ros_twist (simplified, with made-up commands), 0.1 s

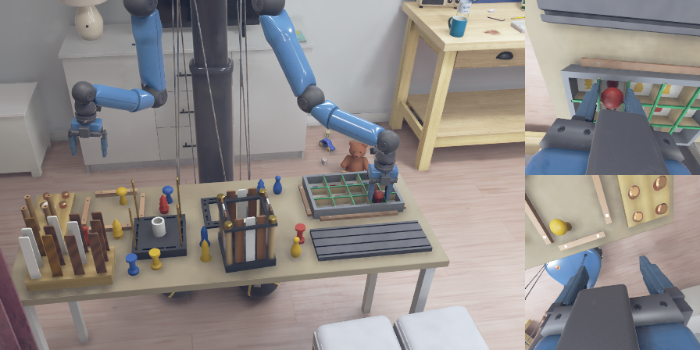R 311 -410 162, 8 -7 -99, 0 -100 7, 94. L 433 599 57, 0 0 -100, 0 -100 0, 48. Base. Camera 1901 137 1226, -81 3 -59, 3 100 1

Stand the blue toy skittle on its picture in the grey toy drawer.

right_twist: {linear: {x: 0.000, y: 0.000, z: 0.000}, angular: {x: 0.00, y: 0.00, z: 0.00}}
right_gripper: {position: 0.094}
left_twist: {linear: {x: -0.001, y: -0.002, z: 0.043}, angular: {x: 0.00, y: 0.00, z: 0.00}}
left_gripper: {position: 0.048}
cmd_vel: {linear: {x: 0.000, y: 0.000}, angular: {z: 0.00}}
